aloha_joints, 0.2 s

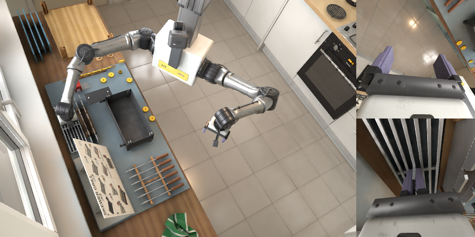R joints 96 37 -120 61 -72 70 -35, 656 -364 873, 0 0 -100, -82 58 0, 6. L joints 149 61 -127 102 118 -101 34, 438 395 1197, 0 0 -100, 0 -100 0, 94. Torso joints 271. Base. Camera 1155 329 2454, -48 -9 -87, -45 88 16
[2.598, 1.067, -2.221, 1.773, 2.061, -1.766, 0.598, 1.00, 1.684, 0.649, -2.098, 1.068, -1.254, 1.219, -0.618, 0.06, 0.271, 0.000, 0.000, 0.000]

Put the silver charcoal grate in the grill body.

[2.596, 1.064, -2.221, 1.771, 2.062, -1.764, 0.598, 1.00, 1.729, 0.656, -2.088, 1.079, -1.249, 1.265, -0.615, 0.00, 0.271, 0.000, 0.000, 0.000]
